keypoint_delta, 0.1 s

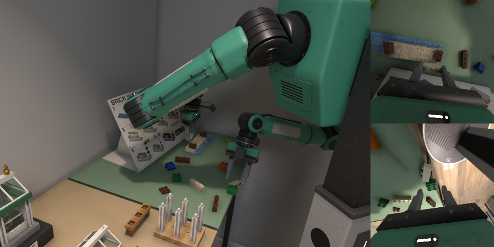R 224 555 862, -18 93 -32, 87 -1 -50, 50. L 59 531 1152, 1 100 0, -41 0 -91, 47. Base. Camera 608, 3 38 92, 100 -7 0

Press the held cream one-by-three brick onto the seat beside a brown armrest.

R500500500 L500500499505501513495500489 B500500500
